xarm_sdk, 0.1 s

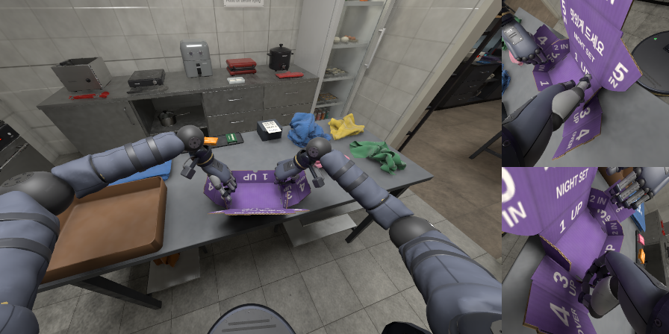R 566 -178 889, 23 -20 -95, 9 98 -19, 0, tips 18 39 106, 19 51 107, 7 44 68, -10 41 61, -22 40 55. L 513 101 934, 2 33 -94, 4 94 33, 0, tips 64 -96 79, 23 -81 105, 5 -84 111, -13 -79 106, -31 -69 91. Base. Camera 132 -6 1419, 71 -5 -70, -7 -100 0
right.set_servo_cartesian([565.9, -177.5, 889.5, -168.9, 14.1, 177.7])
right.set_gripper_position(0)
right.move_thumb(17.6, 39.1, 105.7)
right.move_index(19.4, 50.8, 107.1)
right.move_middle(6.5, 43.6, 68.5)
right.move_ring(-9.7, 40.7, 61.0)
right.move_little(-21.6, 40.2, 55.3)
left.set_servo_cartesian([513.1, 100.7, 934.2, 160.8, 0.4, 177.4])
left.set_gripper_position(0)
left.move_thumb(63.9, -95.8, 79.2)
left.move_index(23.0, -80.8, 104.7)
left.move_middle(5.2, -83.8, 111.4)
left.move_ring(-12.9, -78.8, 105.5)
left.move_little(-31.4, -68.5, 91.1)
base.move(0.0, 0.0, 0.0)

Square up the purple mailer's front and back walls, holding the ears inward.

right.set_servo_cartesian([564.1, -177.4, 899.3, -168.9, 14.1, 177.7])
right.move_thumb(17.5, 40.6, 105.3)
right.move_index(19.9, 49.5, 106.5)
right.move_middle(6.5, 43.6, 68.7)
right.move_ring(-9.8, 40.9, 61.2)
right.move_little(-21.3, 39.7, 55.7)
left.set_servo_cartesian([513.0, 100.9, 934.2, 160.8, 0.3, 177.5])
left.move_thumb(64.3, -96.5, 79.3)
left.move_index(23.1, -80.7, 104.6)
left.move_middle(5.2, -83.6, 111.3)
left.move_ring(-12.9, -79.0, 106.1)
left.move_little(-31.5, -69.2, 91.8)
